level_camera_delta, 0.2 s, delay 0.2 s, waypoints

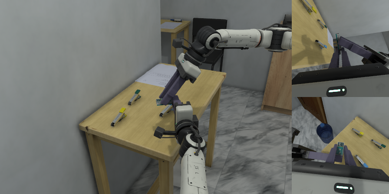R 43 428 746, -57 82 -5, -8 0 100, 28. L 83 441 750, -7 0 100, 0 -100 0, 10. Camera 1343, -3 49 87, 100 5 0

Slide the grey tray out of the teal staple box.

R500500501500501500497 L521499501500500500498
